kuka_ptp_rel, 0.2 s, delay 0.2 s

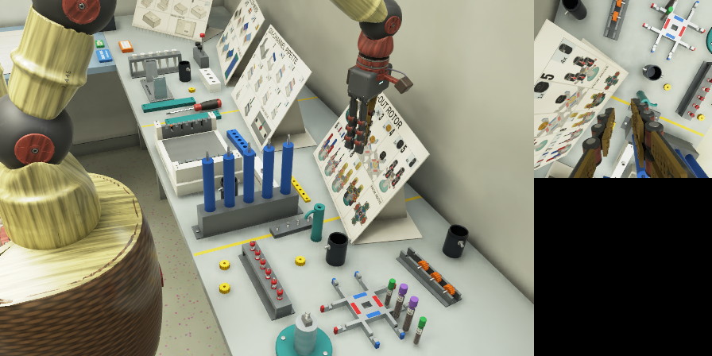R joints -5 28 23 76 1 54 -112, 690 67 288, -1 1 -100, -89 -46 1, 24. Torso joints 340. Base. Camera 124 -766 886, 31 75 -59, 93 -36 3

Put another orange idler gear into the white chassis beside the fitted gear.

PTP_REL {A1 3.62, A2 5.09, A3 -1.60, A4 -5.16, A5 0.06, A6 1.67, A7 1.07}
